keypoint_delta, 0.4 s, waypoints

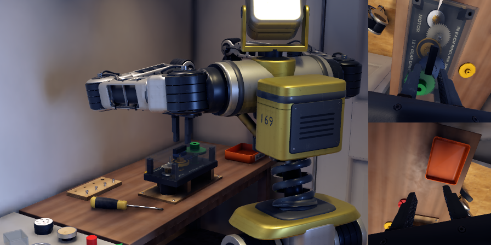R 164 412 1932, 0 100 0, 99 0 -14, 46. L -7 446 1636, 0 100 0, -84 0 55, 30. Base. Camera 600, 0 24 97, 100 0 0

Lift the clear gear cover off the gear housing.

L499526500501499500501499500 B500500500
